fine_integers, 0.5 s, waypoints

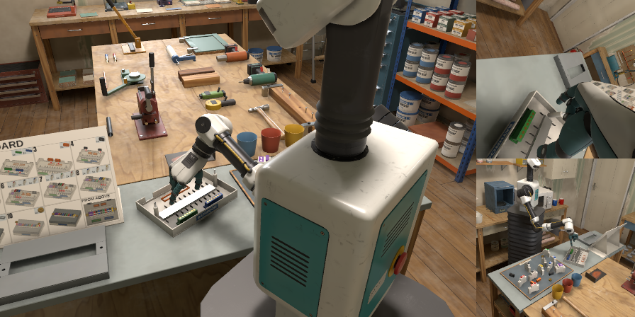R 541 -199 109, 28 -3 -96, 5 100 -2, 54, tips 15 0 124, 14 94 125, 6 43 74, -10 40 66, -21 39 60. Base. Camera -192 393 812, 56 -63 -53, -75 -66 -1
54066,-19920,10883,627,28511,-331,5382,1521,-30,12439,1448,9385,12545,600,4318,7440,-956,3983,6589,-2144,3872,5999,0,0,0

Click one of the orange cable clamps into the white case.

53921,-19826,10951,625,28500,-338,5416,1534,-35,12436,1452,9404,12543,603,4323,7371,-957,3989,6596,-2092,3902,6008,2819,-5038,-19
